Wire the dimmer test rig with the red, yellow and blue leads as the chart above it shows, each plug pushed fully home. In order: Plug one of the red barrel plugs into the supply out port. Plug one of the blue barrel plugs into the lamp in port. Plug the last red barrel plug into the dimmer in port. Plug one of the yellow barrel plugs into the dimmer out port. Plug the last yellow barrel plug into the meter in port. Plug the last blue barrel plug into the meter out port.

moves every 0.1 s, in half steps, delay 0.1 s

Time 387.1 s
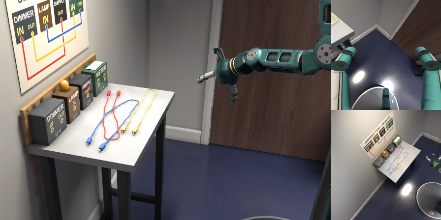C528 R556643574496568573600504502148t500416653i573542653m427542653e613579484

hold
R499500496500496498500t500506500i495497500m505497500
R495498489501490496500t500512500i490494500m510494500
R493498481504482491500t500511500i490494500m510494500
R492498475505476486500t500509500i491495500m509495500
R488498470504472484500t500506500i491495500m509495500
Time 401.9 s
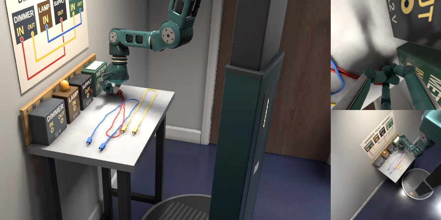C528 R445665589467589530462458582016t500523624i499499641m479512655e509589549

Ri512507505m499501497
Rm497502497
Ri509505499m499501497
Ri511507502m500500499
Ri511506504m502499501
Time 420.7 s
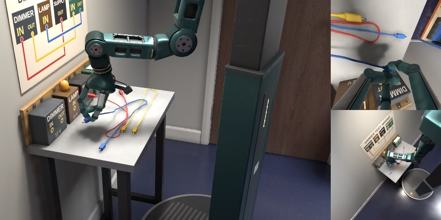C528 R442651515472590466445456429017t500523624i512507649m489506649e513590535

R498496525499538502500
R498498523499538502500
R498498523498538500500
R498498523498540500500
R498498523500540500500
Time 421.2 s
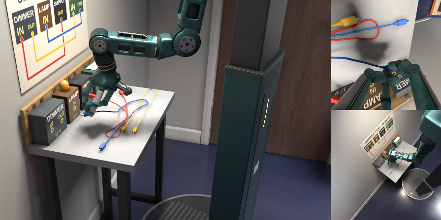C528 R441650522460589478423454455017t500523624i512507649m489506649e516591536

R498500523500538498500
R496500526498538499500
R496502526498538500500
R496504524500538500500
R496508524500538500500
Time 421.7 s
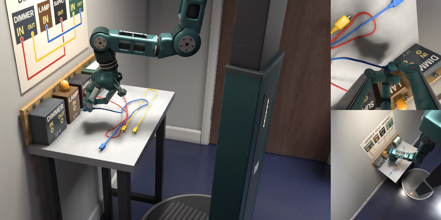C528 R440650528455589490413454482017t500523624i512507649m489506649e516591536

R492510525498538500500
R491514523498538499500
R489518521499536496500
R486522518499530496500
R482522517501522496500
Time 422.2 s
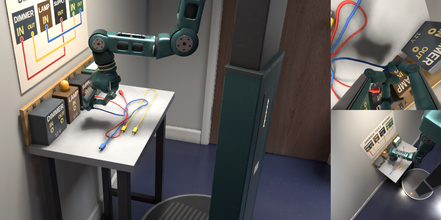C528 R438653535456589505411455513017t500522624i512507649m489506649e514590537

R481516513501512496500
R482508509
R488502503500500498500
R496500501
hold
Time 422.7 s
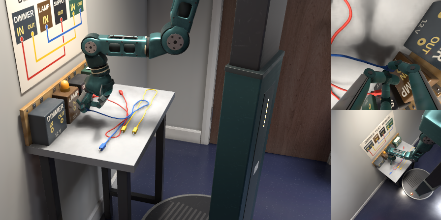C528 R434657538459591510412458522017t500523624i512507649m489506649e508589537

hold
hold
R498502500501500504500
R494502501501498506500
R492502502501498506500
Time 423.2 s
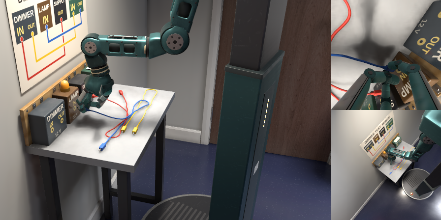C528 R433657538457590510413456521017t500523624i512507649m489506649e508589537

R490500502
R488500503500500502500
R484500504
R483500504
R481500505
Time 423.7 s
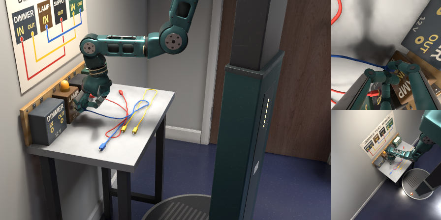C528 R431657538456589510413455521017t500523624i512507649m489506649e506589537

R479500505
R477500506
R473500507
R470500505
R472500505
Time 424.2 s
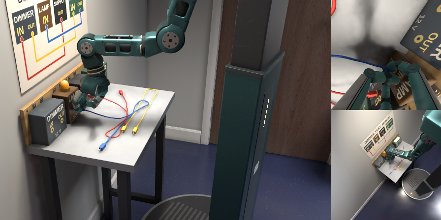C528 R429657539457590510413455521016t500522624i512507649m489506649e503588537

hold
hold
R486500501
R494500500
R500500500
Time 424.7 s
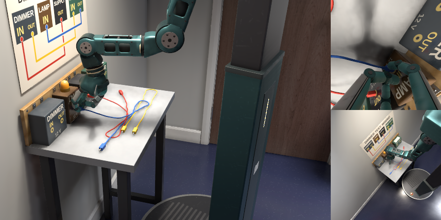C528 R429657539456589510413455521017t500523624i512507649m489507649e504588537

R504500499
R504500499
hold
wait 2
Ri500500498m501500497
Ri508505499m492505499
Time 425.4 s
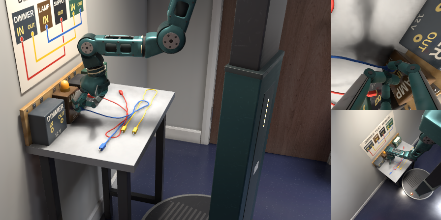C528 R429657539456589510413454521017t500523624i513507649m488507649e505589537

Ri508505498m492505498
Ri508505498m492505498
Ri507504502m492505502
Ri502501504m497502504
Ri498499504m501499504
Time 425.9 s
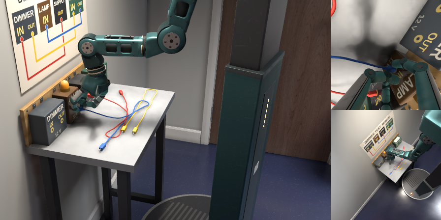C528 R429657539456589510413455521034t500523624i523513649m477513649e505589537

Ri497499503m502499503
Rm502499502
hold
hold
hold
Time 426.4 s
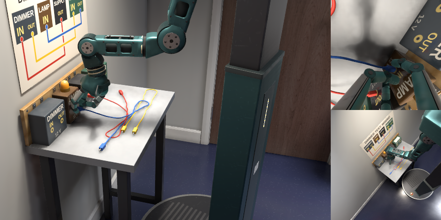C528 R429657539456589510413455521030t500522624i521512652m479512652e505589537

R511484501
R524470504500502500500
R536466522500514500500
R541470541498526500500
R539480556498534499500
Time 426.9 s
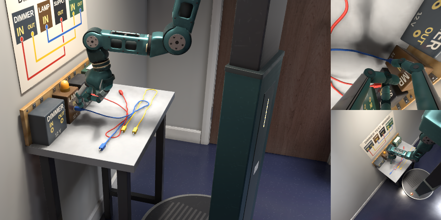C528 R436651543457589514416455529030t500523624i521512652m479512652e512590538

R532490562500536498500
R526498563500536498500
R526500562500536498500
R524500562500536498500
R523500560501536498500
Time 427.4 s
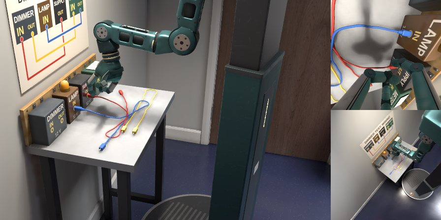C528 R443650558464590524427456552030t500523624i521512652m479512652e515591539

R523500560500536500500
R523502560500536500500
R524506562500536498500
R526510563501536498500
R529516567500536498500
